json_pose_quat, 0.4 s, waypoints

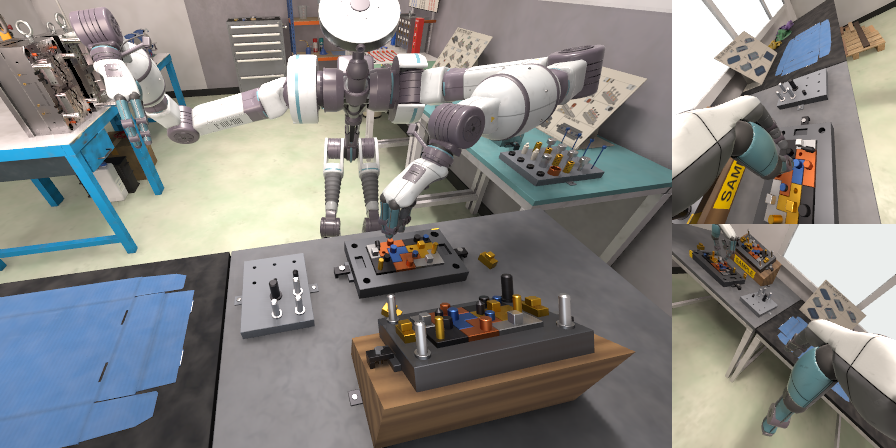R 480 -596 250, 1 0 -100, 90 44 0, 119, tips 21 -14 152, 30 130 154, 6 130 155. L 742 67 115, 3 -2 -100, -67 74 -4, 4, tips 21 -40 154, 24 -76 155, 9 -54 92. Base. Camera 1270 -65 573, -77 -1 -64, 0 100 -1
{"right": {"position": [0.480, -0.596, 0.250], "rotation": [0.004, 0.530, 0.848, 0.000], "gripper": 0.119, "thumb": [0.021, -0.014, 0.152], "index": [0.030, 0.130, 0.154], "middle": [0.006, 0.130, 0.155]}, "left": {"position": [0.742, 0.067, 0.115], "rotation": [0.010, -0.357, 0.934, -0.017], "gripper": 0.004, "thumb": [0.021, -0.040, 0.154], "index": [0.024, -0.076, 0.155], "middle": [0.009, -0.054, 0.092]}, "base": [0.000, 0.000, 0.000]}

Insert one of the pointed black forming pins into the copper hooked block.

{"left": {"position": [0.737, 0.051, 0.117], "rotation": [0.002, -0.235, 0.972, -0.012], "gripper": 0.005, "index": [0.023, -0.076, 0.156]}}
